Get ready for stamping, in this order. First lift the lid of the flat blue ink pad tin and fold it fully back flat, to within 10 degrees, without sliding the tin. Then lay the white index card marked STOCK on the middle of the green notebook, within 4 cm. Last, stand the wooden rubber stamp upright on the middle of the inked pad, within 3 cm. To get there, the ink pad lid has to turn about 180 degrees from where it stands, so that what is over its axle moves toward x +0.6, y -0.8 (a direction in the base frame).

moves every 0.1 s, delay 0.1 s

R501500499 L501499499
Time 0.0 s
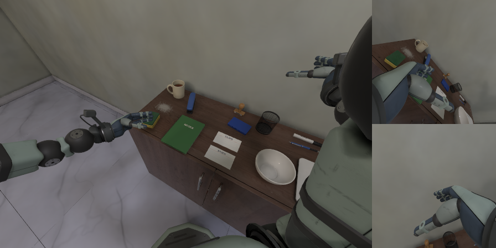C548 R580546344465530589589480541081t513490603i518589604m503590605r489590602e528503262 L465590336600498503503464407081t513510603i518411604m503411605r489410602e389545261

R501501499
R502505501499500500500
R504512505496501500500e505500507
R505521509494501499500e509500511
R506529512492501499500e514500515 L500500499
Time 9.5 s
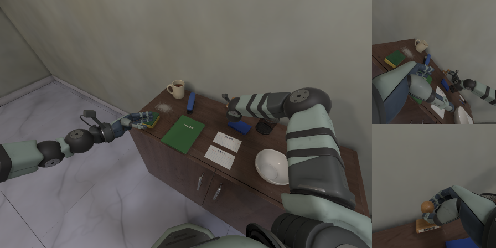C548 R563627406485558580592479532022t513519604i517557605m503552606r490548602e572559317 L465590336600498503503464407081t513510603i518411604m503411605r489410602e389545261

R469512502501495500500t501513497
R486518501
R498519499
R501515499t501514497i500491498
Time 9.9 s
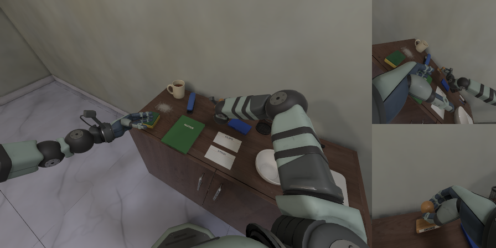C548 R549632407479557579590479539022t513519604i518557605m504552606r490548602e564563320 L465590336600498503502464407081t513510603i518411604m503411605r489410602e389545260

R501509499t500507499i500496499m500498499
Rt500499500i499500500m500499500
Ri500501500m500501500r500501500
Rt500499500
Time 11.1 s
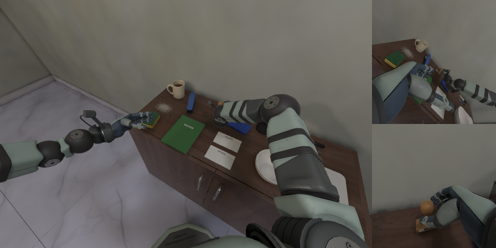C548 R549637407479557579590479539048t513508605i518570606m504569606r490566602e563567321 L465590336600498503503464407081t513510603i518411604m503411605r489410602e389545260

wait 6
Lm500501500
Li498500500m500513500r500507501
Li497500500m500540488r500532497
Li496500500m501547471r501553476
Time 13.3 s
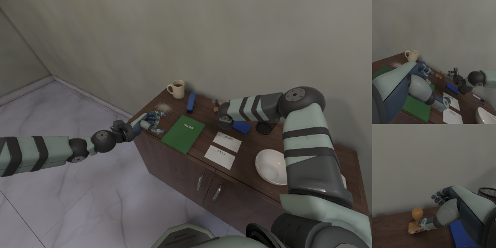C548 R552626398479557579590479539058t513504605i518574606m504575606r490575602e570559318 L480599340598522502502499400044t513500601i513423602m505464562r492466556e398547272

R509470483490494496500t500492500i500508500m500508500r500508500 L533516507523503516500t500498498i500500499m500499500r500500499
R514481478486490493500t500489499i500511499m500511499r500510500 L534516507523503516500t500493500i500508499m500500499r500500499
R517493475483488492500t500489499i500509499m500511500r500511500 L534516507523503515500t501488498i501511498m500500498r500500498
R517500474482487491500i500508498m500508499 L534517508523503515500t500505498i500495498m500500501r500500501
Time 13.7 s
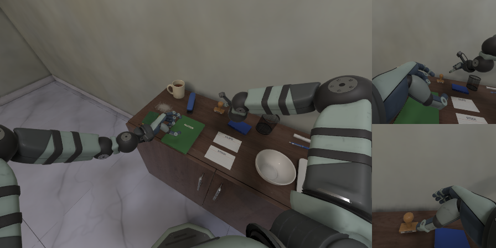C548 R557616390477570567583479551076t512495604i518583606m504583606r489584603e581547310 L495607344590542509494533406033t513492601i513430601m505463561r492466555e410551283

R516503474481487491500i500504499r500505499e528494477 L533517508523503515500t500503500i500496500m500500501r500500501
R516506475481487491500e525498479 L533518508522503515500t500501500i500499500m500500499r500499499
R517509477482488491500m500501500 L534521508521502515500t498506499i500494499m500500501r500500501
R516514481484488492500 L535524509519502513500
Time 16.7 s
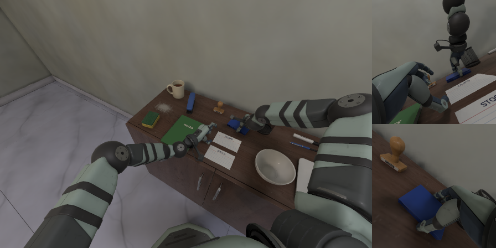C548 R573649379482597518557495582073t512497604i518581607m504584605r489583602e592555306 L533639358572562533469570436041t513497599i513423600m505464562r492466556e450585296

R500505499m500495500r500494500
Rm500495500r500494500
R500506499m500495500r500494500
R500507498m500494501r500494501
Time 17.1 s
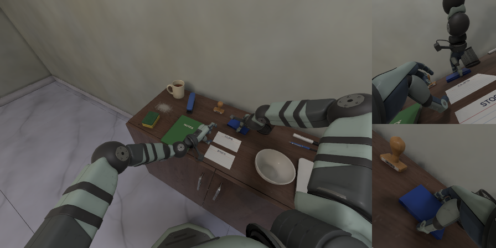C548 R573649379482597518557495582073t512497604i518584606m504580605r490577602e592555306 L533639358572562533469570436041t513497599i513423600m505464562r492466556e450585296

Rr500494501
R500508498500500500500m500495500r500494501
Rr500499500
Rm500495500
Rt500511501i500499500m500499500r500502500 L500500500
Rt501528500i500490502m500493500
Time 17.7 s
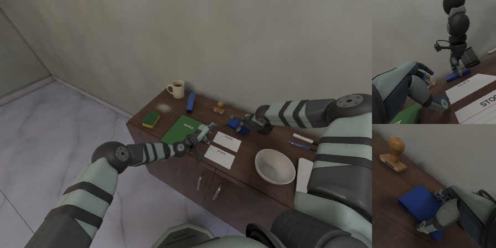C548 R573649380482597519557495582072t512496604i518584606m504576605r490574602e592555307 L533639358572562533469570436041t513497599i513423600m505464562r492466556e450585296

Rt503544495i499480502m500488499
Rt503548492i499480501m500486498
Rt503547491i499481501m500486498r500494500
R500506498
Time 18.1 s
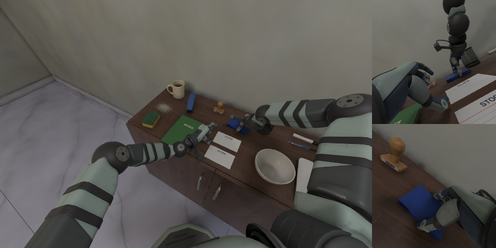C548 R573649380482597518557495582065t512499604i517578607m504575605r490576602e592555307 L533639358572561533469570436041t513497599i513423600m505464562r492466556e450586296

R500498497
R497489495i500481501r500499500
R486486488501499500500
R474488479501497500500e499493498
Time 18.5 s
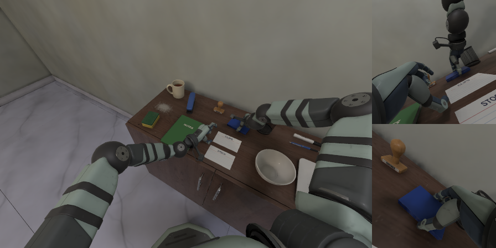C548 R572646377482597518557495582064t513500604i517578607m503576605r489575602e592553304 L533639358572562532469570436041t513497599i513423600m505464562r492466556e449585295

R467493474m500485498r500496500e495495502
R465496473500497499500
R466499474500497499500
R467500475500497500500
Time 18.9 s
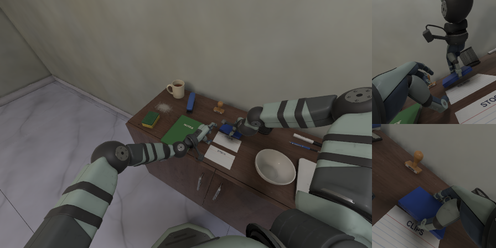C548 R558644367482597518553495585064t513500604i517578607m503576605r489575602e591550305 L533639358572562533469570436041t513497599i513423600m505464562r492466556e449585296

R474504480i500480501r500497501
R483507486500499500500
R492510492500499500500
R497510497r501494500
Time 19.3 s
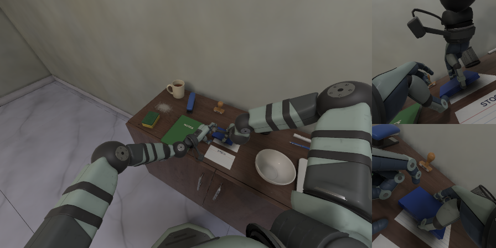C548 R549647360481597517551495586064t513500604i517578607m503576605r489575602e584549309 L533639358572562533469570436041t513497599i513423600m505464562r492466556e450585295

R499507499
hold
hold
hold
L504502501
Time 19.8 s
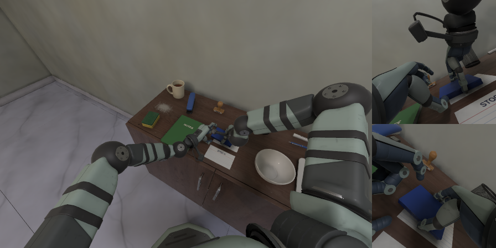C548 R548649360480596518551495586065t513500604i517578607m503576605r490575602e583551310 L533639358572562533469570436041t513497599i513423600m505464562r492466556e450585296

Ri499480501r500496500 L509503502
L512504503
L511504504e507515496
L510505503e507518496
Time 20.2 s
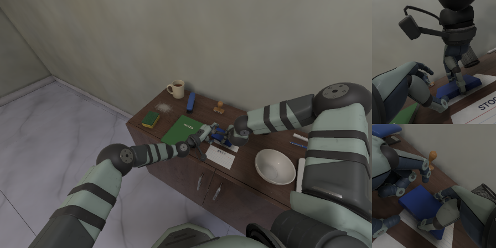C548 R548649360480596517550495586065t513500604i517578607m503576605r490575602e583551310 L536640359572562532469570436041t513497599i513423600m505464562r492466556e453588295

L509504503e508514495
L506502502e508509497
Le502504498
hold
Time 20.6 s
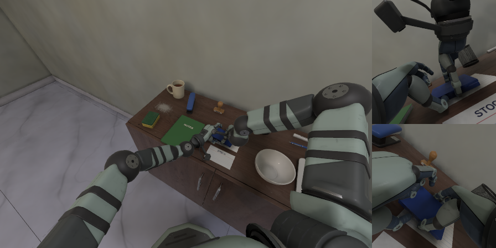C548 R548649360480597517550495586065t513500604i517578607m503576605r489575602e583551310 L540642361572562533469570436041t513497599i513423600m505464562r492466556e455593293

hold
L500499499
L502499502
L505499506
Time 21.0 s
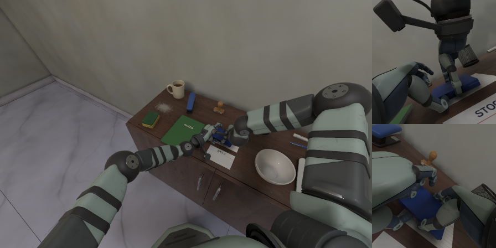C548 R548649360480597517550495586065t513500604i517578607m503576605r489575602e583551310 L540642361572562533469570436041t513497599i513423600m505464562r492466556e455593293

L506499507
L505499507t499500500
L504499504
Rt500544491i500478501m502484497r501494500 Lt498497499
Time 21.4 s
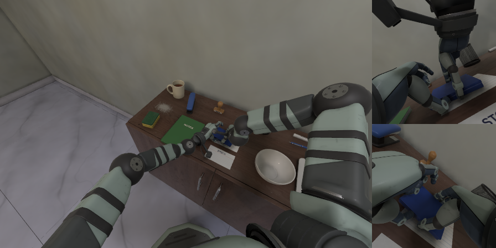C548 R549649361481596518551494586065t513501605i516580607m503577606r489575602e583551311 L542642363572562532468570436044t514501599i513423600m505464562r492466556e458596292

L503498501t498496499
L502497501t497495499
L502496500t497494500
L501495500t498493500
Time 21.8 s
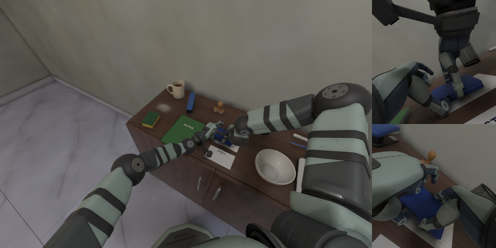C548 R549649361481596518551494586065t514501605i516580607m503577605r489575602e583551310 L542642364571563531468569436046t514502598i513423600m505464562r492466556e459595292

L501494501t498492500
L501494501
Rt498544491i501477501 L502494501t499492499
L502494501t499491499
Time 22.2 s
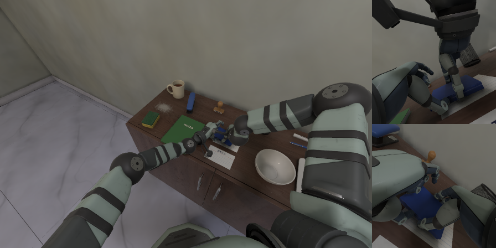C548 R549649361481596518551494586065t514501605i516580607m503577605r489575602e583551310 L542642363571563532468569435045t512501599i513423600m505464562r492466556e458594292

L502494501
L501493501
L501493501t500491498
Lt500491498
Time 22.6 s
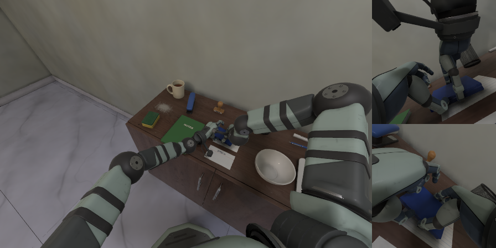C548 R549649361481596518552494585065t513502605i516580607m503577605r489576602e583551310 L542641363571563531467569435043t512499599i513423600m505464562r492466556e458593293

L502494501
Lt499491498
L502493501
Rt497543491m501483497 L501492501
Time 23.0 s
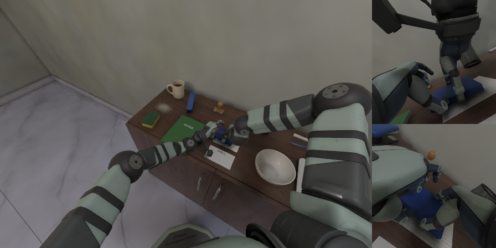C548 R549649361481596518552494585065t513502605i516580607m503577605r489576602e583551310 L542641363571563531467569435043t512499599i513423600m505464562r492466556e458593293

L501492502t500490498
L501492502
Lt501490498
L501491502
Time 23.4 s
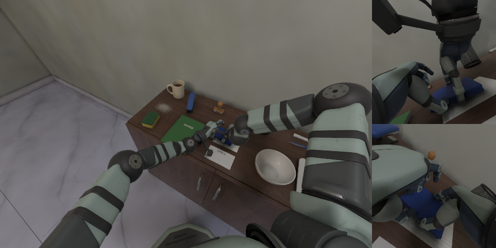C548 R549648361481596518552494585065t513502605i516580607m503577605r489576602e583551310 L542640363571563531467569435043t511499599i513423600m505464562r492466556e458592293

L502491502
L502491502
Rt496543491i501475501 L501490501
L501490502t502489498
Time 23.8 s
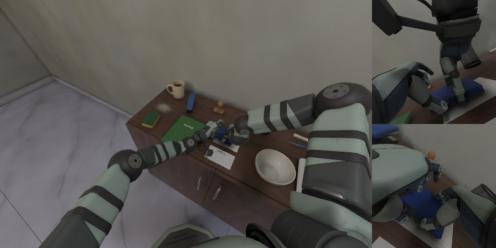C548 R549648361480596518552494585065t513502605i516580607m503577605r489576603e583551310 L543640363571563531467569435043t511499599i513423600m505464562r492466556e458592293

L502490502
L501493502
L501495501
L501495501t498496500
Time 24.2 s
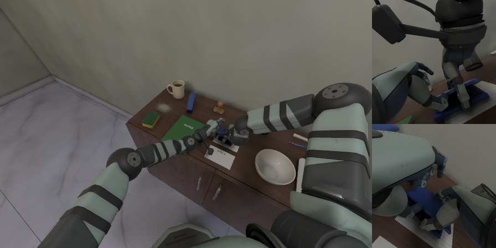C548 R549649361481596519552494585065t511501604i517581606m503577605r489576603e583551310 L543637364572562532468570436037t515493597i513423600m505464562r492466556e457590294

L501495502t498498501
R497503495 L500495502t498499501
Lt497498501
L500498501t497497501
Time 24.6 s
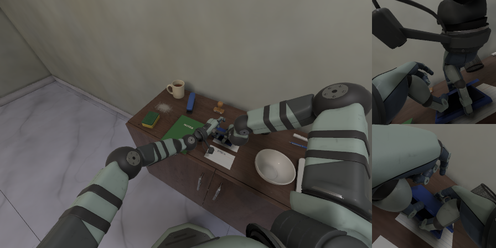C548 R549649361480596518552494585066t511501604i518581607m504577605r489576603e583551310 L543636364572562532468570436039t514495597i513423600m505464562r492466556e457589294

Lt497497501
Rt500544491i499474501r501494499
L500500500t496497501
L499502499t496497501
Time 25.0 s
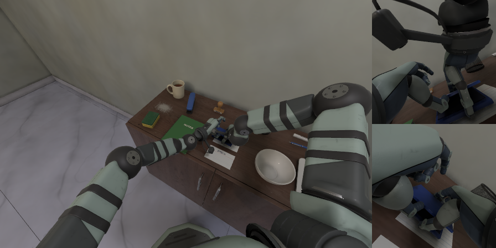C548 R549649361480596518552494585066t511501604i518581607m504577605r490576602e583551310 L543635364572562532468570436041t514497598i513423600m505464562r492466556e457589294

L498504499t496497501
L498506498e498512497
L497507497e497514497
Rt501544491i499474501r501493500 L496506497
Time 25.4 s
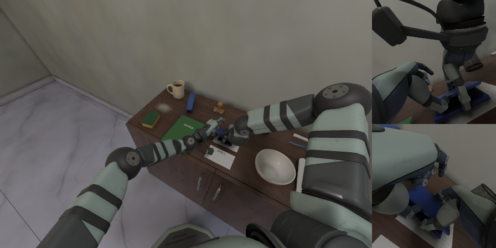C548 R549649361480596518551494586065t511501604i517581607m504577605r490576602e583551310 L543637363572562532468570436042t513498599i513423600m505464562r492466556e456590294

R498501496 L496504496
R501493498 L494502493
R505485502 L489498489
R516487511500501499500t503545491i499477500r500493500 L481489485t500499499
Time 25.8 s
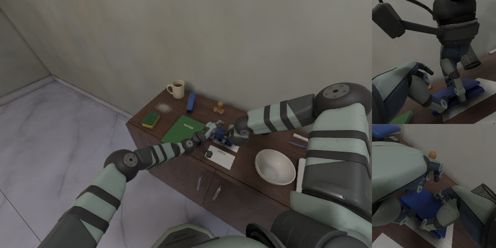C548 R549648360480596517551495586065t510501604i517579607m504577605r490576602e584550309 L541640361572562532469570436040t511497599i513423600m505464562r492466556e454592293

R526494519500502500500 L474481483t502502499
R531498523500503500500t506546491i499480500m500485497e518508491 L469476484t502503499
R533498524500503500500 L466474485t502503500
R532499523500503500500 L465474488500501500500
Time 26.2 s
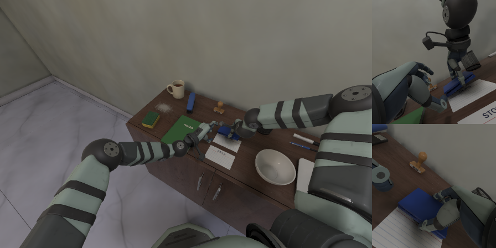C548 R559645368481597518553495585064t509500604i517577607m504576605r490576602e590550305 L531633355572562533469570436040t512496599i513423600m505464562r492466556e443581296

R530499522t505546491r500495500 L464473491
R523503516500502500500 L465472493
R515508510 L466474494
R506510504 L471478496e475481491
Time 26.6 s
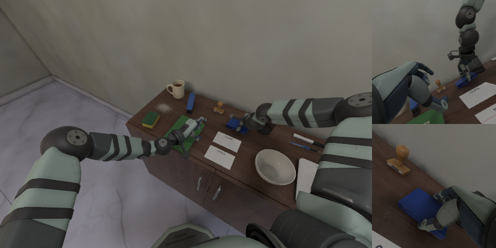C548 R571646377482597518556496583064t511500604i517577607m504576605r490575602e594553304 L516622351572562532468570436042t513498599i513423600m505464562r492466556e429567294

R501510500 L478483497
R499506499 L488490498
Rt505547491r500498500 L496496498
hold
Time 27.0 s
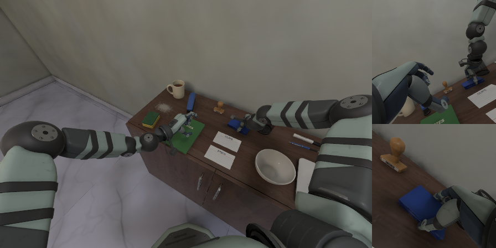C548 R573648379482597519556494582065t511500604i517578607m504575605r490575602e594555305 L507614351572562532468570436042t513498599i513423600m505464562r492466556e422561292

hold
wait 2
L500500500
L500501501
hold
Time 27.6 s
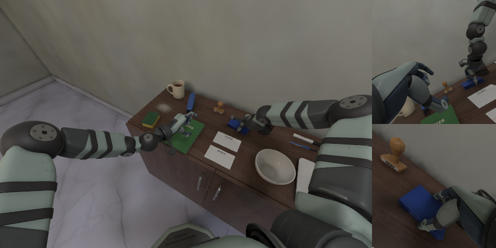C548 R573649379482597519556494583065t512499604i517578607m504575605r490575602e593555306 L507614351572562532468570436042t513498599i513423600m505464562r492466556e422561292

hold
L499499499
hold
R499502498t502525499i500490501m500493499r500499500
R500499498t499500500i500501500m500499500r500499500
R500495498t500499500m500501500r500501500
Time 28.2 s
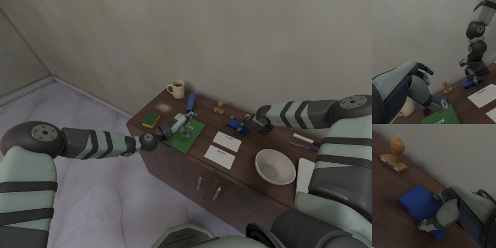C548 R573649379482597519556494583065t512499604i517578607m504575605r490575602e593555305 L507614351572562532468570436042t513498599i513423600m505464562r492466556e422561292

R499491498498500502500i500501500
R499490499497500503500t500501500i500501500m500501500r500502500
Rt500500501m500501500r500502500
Rt500497500m500504500r500505500
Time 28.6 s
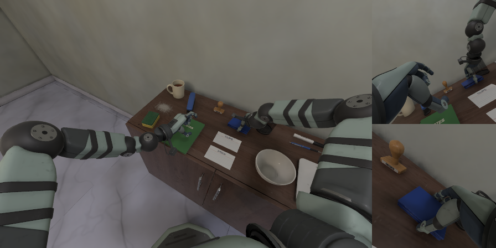C548 R573646378480597516556498583069t512496604i517579607m504577605r490576602e594553303 L507614351572562532468570436042t513498599i513423600m505464562r492466556e421561291

Rm500504500r500504500
Rt501505500i501504498m499496500r500495500
Ri501503498r500495500
Ri501503498r500495500
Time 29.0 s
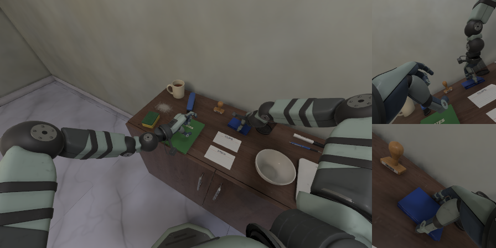C548 R573646378479597515556499583073t512495604i517580607m504580605r490579602e594553303 L507614351572562532468570436042t513498599i513423600m505464562r492466556e421561291

Rt501499500m500500501r500499500
Ri500503498
Ri500503498
Rt500506501i500506499m500498500r500501500
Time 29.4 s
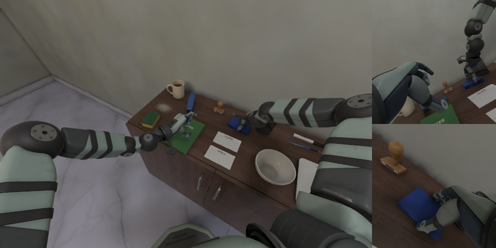C548 R573646378479597516556499583069t513497604i518580607m503577606r490576602e594553304 L507614351572562532468570436042t513498599i513423600m505464562r492466556e421561291

Rt500511501i500504499m500497499
R499498499499500501500t500510501
R500497499497501503500r500499500
R501497500495501505500t500506500m500496500r500498500
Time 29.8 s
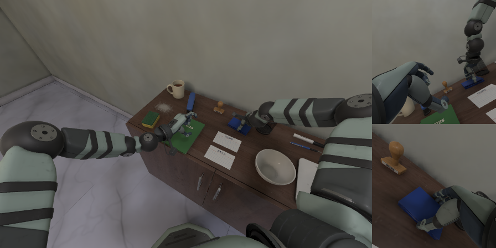C548 R573646378479597515556500583067t513500605i517583606m503577605r489577602e594553304 L507614351572562532468570436042t513498599i513423600m505464562r492466556e421561291

R502497501492500507500t500506500i500499500r500499500
R503496502490500509500t500504500i500498500r500499500
R503495502489500511500t500504500i500497500m500497500r500499500
R502495501489500510500t500504500i500497500m500496500
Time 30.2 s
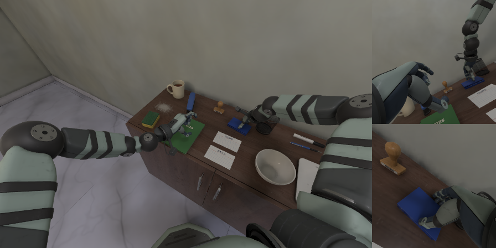C548 R574644379469595504556514582059t513507605i517582606m503574605r490576602e594553303 L507614351572562532468570436042t513498599i513423600m505464562r492466556e421561291

R501496501493500507500r500499500
R500498500497500503500t500504499i500498500m500496500r500499500
Rt500504499i500497500m500496500r500499500
Ri500497500m500496500r500499500
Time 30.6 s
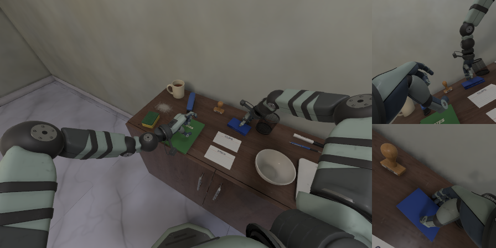C548 R574643379459591494554529579051t513511605i517579606m503570605r490575602e594554304 L507614351572562532468570436042t513498599i513423600m505464562r492466556e421561291

Rt500503500i500496500m500496500r500499500
Rt500503500i500496500m500496500r500499500
Rt500503500r500499500
Rt500504500i500497500m500497500r500499500
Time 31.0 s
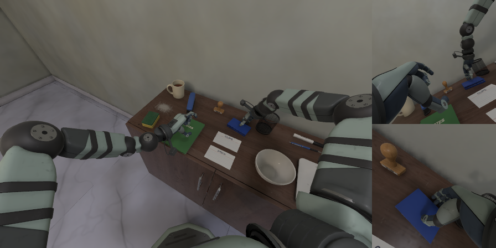C548 R574643379459591494554529579043t513515604i517574606m503566605r490573602e594554304 L507614351572562532468570436042t513498599i513423600m505464562r492466556e421561291

Rm500497500r500499500
Rt500503500i500497500m500497500r500499500
Rt500503499i500497499m500497499r500499500
Rt500503499i500497499m500497499r500499500
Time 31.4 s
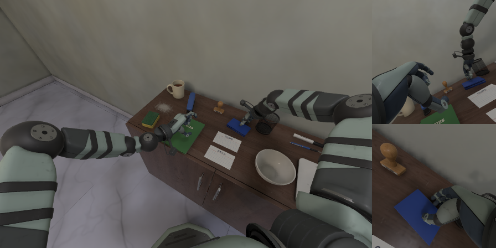C548 R574643379459591494554529579036t513518604i517571606m503563605r490573602e594554304 L507614351572562532468570436042t513498599i513423600m505464562r492466556e421561291

Rt500503499i500497499m500496499r500499500
Rt500503500i500497500m500496500r500499500
Rr500499500
Rt499497501m500500501r500498500
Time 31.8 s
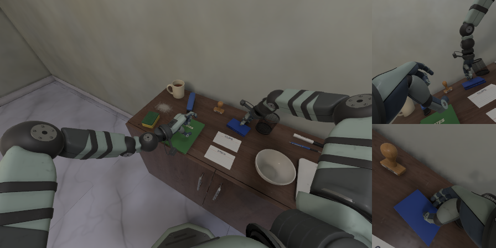C548 R574643379459591494554529579028t514522603i517567605m503558604r490571602e594554304 L507614351572562532468570436042t513498599i513423600m505464562r492466556e421561291

Rt499500501i500495500m500498501r500495500
Rt499501501m500496501r500495500
Ri500495500r500495500
Rt500504500i500495500m500495500r500495500
Rt500504500i500495500m500494500r500495500
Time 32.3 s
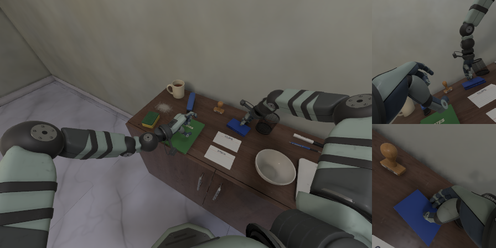C548 R574643379459591494554529579023t513523605i517562605m503555606r490566602e594554304 L507614351572562532468570436042t513498599i513423600m505464562r492466556e421561291

Rt500504500i500495500m500494500r500495500
Rt500504500i501495500m500494500r500495500
Rt500504500i501495500m500494500r500495500
Rt500504500i500495500m500494500r500495500
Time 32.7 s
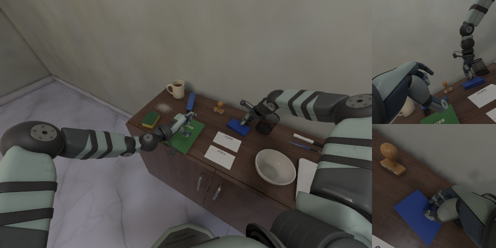C548 R574643379459591494554529579013t513527605i517556605m503548606r490560602e594554304 L507614351572562532468570436042t513498599i513423600m505464562r492466556e421561291

Rt500504500i500495500m500495500r500495500
Rt500505500i500495500r500495500
Rt500505500i500494500r500495500
Rt500502500i500497500m500503500r500493500
